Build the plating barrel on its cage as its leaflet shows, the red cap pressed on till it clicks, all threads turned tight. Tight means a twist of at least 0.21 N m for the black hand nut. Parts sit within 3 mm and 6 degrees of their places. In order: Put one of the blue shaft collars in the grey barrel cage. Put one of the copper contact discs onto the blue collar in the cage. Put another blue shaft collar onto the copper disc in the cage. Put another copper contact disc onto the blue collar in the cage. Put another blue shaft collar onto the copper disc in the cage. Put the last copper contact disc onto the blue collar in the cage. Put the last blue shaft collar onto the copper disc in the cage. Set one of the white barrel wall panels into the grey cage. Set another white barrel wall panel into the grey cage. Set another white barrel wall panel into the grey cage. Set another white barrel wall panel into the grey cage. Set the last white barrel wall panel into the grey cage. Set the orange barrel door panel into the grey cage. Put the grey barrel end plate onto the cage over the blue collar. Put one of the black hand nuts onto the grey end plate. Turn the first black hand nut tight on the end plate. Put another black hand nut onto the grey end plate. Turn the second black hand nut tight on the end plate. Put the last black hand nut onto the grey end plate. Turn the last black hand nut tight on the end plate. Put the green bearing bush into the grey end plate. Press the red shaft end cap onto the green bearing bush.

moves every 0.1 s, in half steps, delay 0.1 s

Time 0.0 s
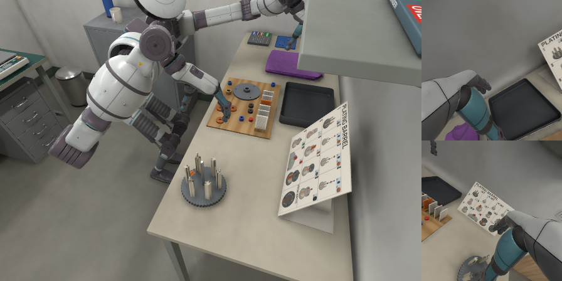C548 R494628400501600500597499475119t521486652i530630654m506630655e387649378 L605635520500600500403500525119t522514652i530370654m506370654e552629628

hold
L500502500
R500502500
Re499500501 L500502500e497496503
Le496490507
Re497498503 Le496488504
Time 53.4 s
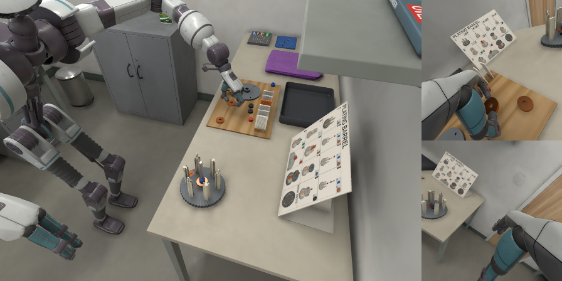C548 R413628297501600500597499475119t521486652i530630654m506630655e301646285 L523692488498600494422502562021t525470634i526413635m509444579e431597585

L462472374500502500500
L462472377501504501500
L464464375e551482441
L461470375500502500500e551480438
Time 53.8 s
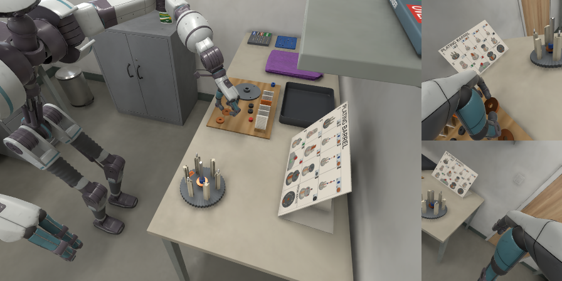C548 R413628297501600500597499475119t521486652i530630654m506630655e301646284 L515685461497600495423501564021t525470634i526413635m509444579e441594574

L462470374499502499500e551486432
L462468374e550486428
L464468375500504500500e551488418
L464470375e550484411
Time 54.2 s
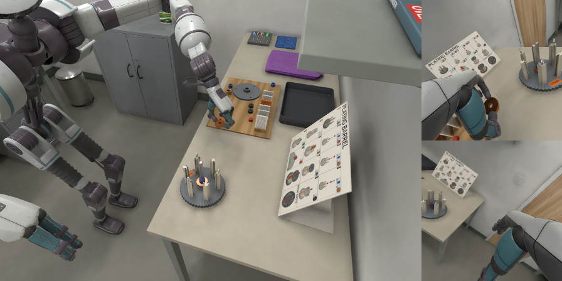C548 R413628297501600500597499475119t521486652i530630654m506630655e302646284 L507679433498600495424502565021t525470634i526413635m509444579e452590557

L462472377500502500500e547486405
L464466375499502499500e543484401
L462472377e539484400
L462468377500502500500e534484395
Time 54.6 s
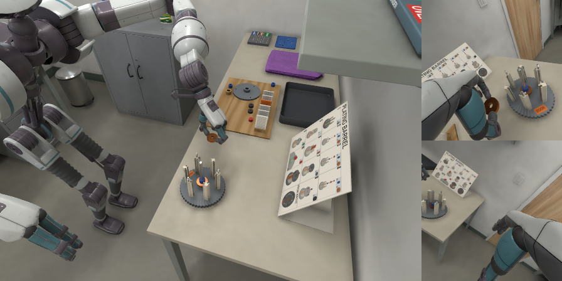C548 R413628297501600500597499475119t521486652i530630654m506630655e302646284 L499673406498600495425501566021t525470634i526413635m509444579e462587536

L465468380500504500500e529488395
L467476390e523492398
L475490415e514492424
L483508449
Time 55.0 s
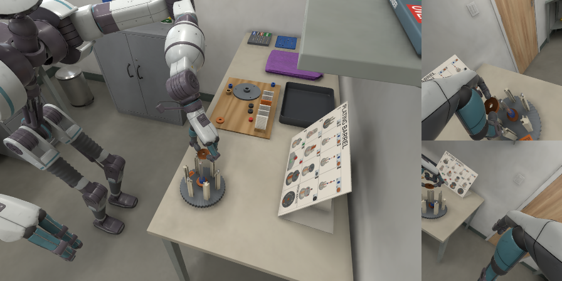C548 R413628297501600500597499475119t521486652i530630654m506630655e302646284 L492668383497600496426500567021t525470634i526413635m509444579e467584515

L493506479
hold
L501498501
hold
